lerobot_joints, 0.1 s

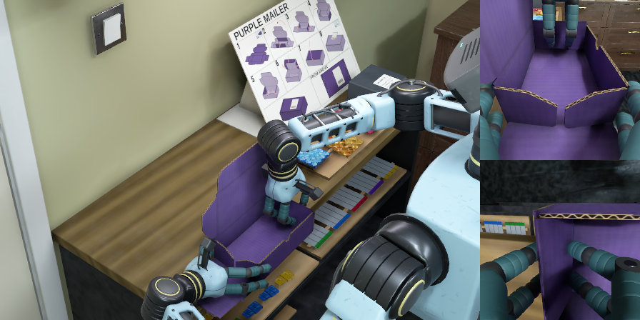R joints 76 13 -86 86 71 -102 -23, 461 -37 831, 2 -22 -97, -9 97 -22, 16, tips 18 -18 130, 19 14 129, -19 14 129, -19 -17 131. L joints 6 35 -9 94 107 -77 9, 444 145 827, 8 -95 -30, -100 -9 1, 112, tips 18 69 129, 19 -68 130, -19 -69 129, -19 69 130. Torso joints 630. Base. Camera -275 907 1879, 54 -58 -61, -73 -69 1
{"right_j1.pos": 75.9, "right_j2.pos": 12.8, "right_j3.pos": -85.7, "right_j4.pos": 85.6, "right_j5.pos": 71.2, "right_j6.pos": -101.9, "right_j7.pos": -23.4, "right_grip.pos": 14, "right_thumb_x.pos": 18.5, "right_thumb_y.pos": -17.7, "right_thumb_z.pos": 130.2, "right_index_x.pos": 18.6, "right_index_y.pos": 14.2, "right_index_z.pos": 128.6, "right_middle_x.pos": -18.6, "right_middle_y.pos": 14.3, "right_middle_z.pos": 128.8, "right_ring_x.pos": -18.6, "right_ring_y.pos": -17.2, "right_ring_z.pos": 130.6, "left_j1.pos": 5.6, "left_j2.pos": 34.8, "left_j3.pos": -8.8, "left_j4.pos": 94.3, "left_j5.pos": 106.6, "left_j6.pos": -77.3, "left_j7.pos": 8.7, "left_grip.pos": 100, "left_thumb_x.pos": 18.4, "left_thumb_y.pos": 69.0, "left_thumb_z.pos": 129.5, "left_index_x.pos": 18.6, "left_index_y.pos": -68.2, "left_index_z.pos": 129.7, "left_middle_x.pos": -18.6, "left_middle_y.pos": -69.3, "left_middle_z.pos": 129.5, "left_ring_x.pos": -18.6, "left_ring_y.pos": 68.6, "left_ring_z.pos": 130.0, "t1.pos": 630.4, "forward.pos": 0.0, "left.pos": 0.0, "turn_left.pos": 0.0}

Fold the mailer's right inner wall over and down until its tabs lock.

{"right_j1.pos": 76.0, "right_j2.pos": 13.4, "right_j3.pos": -85.1, "right_j4.pos": 86.1, "right_j5.pos": 71.7, "right_j6.pos": -101.8, "right_j7.pos": -23.8, "right_grip.pos": 19, "right_thumb_x.pos": 18.5, "right_thumb_y.pos": -20.7, "right_thumb_z.pos": 130.3, "right_index_x.pos": 18.6, "right_index_y.pos": 17.2, "right_index_z.pos": 128.6, "right_middle_x.pos": -18.6, "right_middle_y.pos": 17.4, "right_middle_z.pos": 128.8, "right_ring_x.pos": -18.6, "right_ring_y.pos": -20.7, "right_ring_z.pos": 130.5, "left_j1.pos": 5.7, "left_j2.pos": 34.8, "left_j3.pos": -8.8, "left_j4.pos": 94.2, "left_j5.pos": 106.6, "left_j6.pos": -77.3, "left_j7.pos": 8.7, "left_grip.pos": 100, "left_thumb_x.pos": 18.4, "left_thumb_y.pos": 68.5, "left_thumb_z.pos": 129.7, "left_index_x.pos": 18.6, "left_index_y.pos": -68.0, "left_index_z.pos": 129.7, "left_middle_x.pos": -18.6, "left_middle_y.pos": -69.6, "left_middle_z.pos": 128.8, "left_ring_x.pos": -18.6, "left_ring_y.pos": 68.5, "left_ring_z.pos": 130.1, "t1.pos": 630.4, "forward.pos": 0.0, "left.pos": 0.0, "turn_left.pos": 0.0}
